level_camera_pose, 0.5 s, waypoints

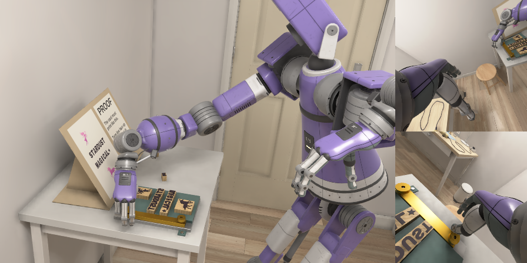R -148 707 946, 1 100 0, 7 0 -100, 31, tips 22 26 124, 24 72 125, 6 72 125, -10 40 66. L 283 384 657, 0 100 0, 99 0 15, 96, tips 15 12 123, 21 -106 124, 4 -106 125, -13 -107 122. Base. Camera 747, 3 40 91, 100 -8 0
R463677486501600500507500400031t500500500i500500500m500500500r500500500 L571596414500600500599500515096t500500500i500500500m500500500r500500500 B500500500

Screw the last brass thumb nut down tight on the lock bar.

R460677493500600500507500400036t488495500 L570596414
